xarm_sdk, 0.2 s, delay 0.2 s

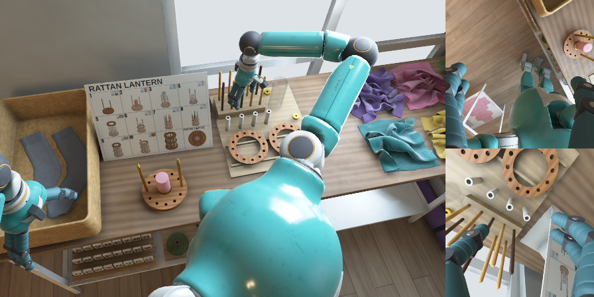R 350 -428 234, 0 1 -100, 3 100 1, 78, tips 0 -48 146, 12 47 147, -12 47 147. L 327 273 496, 0 -1 -100, 27 -96 1, 126, tips 0 75 145, 12 -74 147, -12 -74 147. Base. Camera -57 245 1162, 30 -42 -85, -78 -63 4
right.set_servo_cartesian([349.9, -428.2, 233.9, 179.2, 0.0, 178.5])
right.set_gripper_position(526)
right.move_thumb(0.0, -48.0, 145.6)
right.move_index(11.5, 47.2, 146.9)
right.move_middle(-11.5, 47.0, 146.9)
left.set_servo_cartesian([327.1, 273.4, 496.1, 179.6, 0.0, 15.8])
left.set_gripper_position(850)
left.move_thumb(0.0, 75.1, 145.4)
left.move_index(11.5, -74.1, 146.5)
left.move_middle(-11.5, -74.1, 146.5)
base.move(0.0, 0.0, 0.0)

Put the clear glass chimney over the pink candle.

right.set_servo_cartesian([336.5, -522.8, 230.9, 179.9, 0.0, 178.0])
right.move_thumb(0.0, -47.7, 145.6)
right.move_index(11.5, 47.5, 146.7)
right.move_middle(-11.5, 47.6, 146.8)
left.set_servo_cartesian([327.2, 273.4, 496.1, 179.6, 0.0, 15.8])
